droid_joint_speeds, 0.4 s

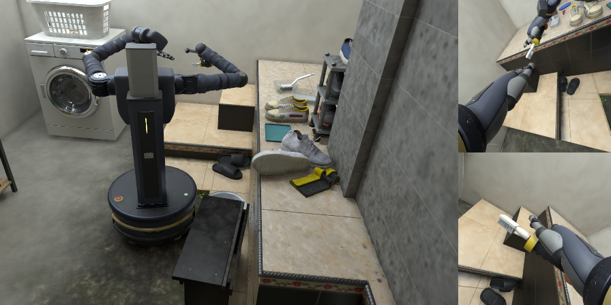R joints 76 71 -53 122 51 -96 63, 517 -375 832, 17 -12 -98, 89 -41 21, 0, tips 65 96 78, 21 42 88, 5 38 83, -11 38 76, -29 41 67. L joints 95 20 -74 80 111 -66 -14, 537 -64 856, -10 -17 -98, -24 96 -14, 28, tips 55 -104 75, 27 -141 100, 4 -154 102, -18 -145 98, -40 -123 85. Torso joints 399. Base. Camera -1687 -96 1564, 83 -18 -53, -17 -98 6

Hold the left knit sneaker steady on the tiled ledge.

[0.00, 0.00, 0.00, 0.00, 0.00, 0.00, 0.00, 1.00, 0.000, 0.000, 0.000, 0.000, 0.000, 0.000, 0.000, 0.000, 0.000, 0.000, 0.000, 0.000, 0.000, 0.000, 0.000, 0.00, 0.00, 0.00, 0.00, 0.00, 0.00, 0.00, 0.70, 0.000, 0.000, 0.000, -0.001, 0.000, 0.000, 0.000, 0.000, 0.000, 0.000, 0.000, 0.000, 0.000, 0.000, 0.000, 0.000, -0.001, 0.000, -0.002]
